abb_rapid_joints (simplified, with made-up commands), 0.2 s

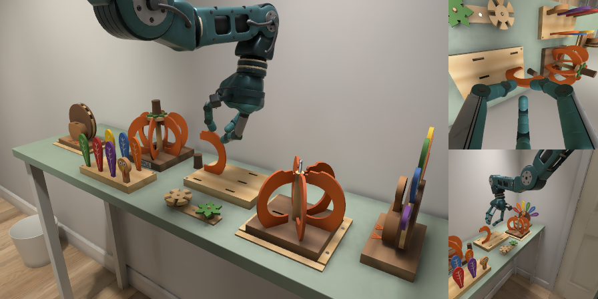R joints 4 33 58 -5 -107 -73, 530 38 143, 2 54 -84, 45 75 49, 28, tips 0 -22 152, 19 11 152, -19 11 152. Torso joints 830. Base. Camera 18 -446 381, 68 63 -37, 68 -73 -1
MoveAbsJ [4.0,33.3,58.5,-5.3,-107.4,-72.9], v10, fine, tool0;
g_MoveTo 27.6;
Set_thumb [0.0,-21.9,152.2];
Set_index [19.3,11.1,152.0];
Set_middle [-19.2,11.1,152.3];
Set_torso [830.5];
Set_base [0.0,0.0,0.0];

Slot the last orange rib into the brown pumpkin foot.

MoveAbsJ [3.9,37.5,49.2,-4.5,-104.7,-76.9], v200, fine, tool0;
g_MoveTo 28.1;
Set_thumb [0.0,-21.6,152.3];
Set_index [19.4,11.6,152.0];
Set_middle [-19.7,11.5,152.1];
Set_base [-0.1,0.0,0.0];
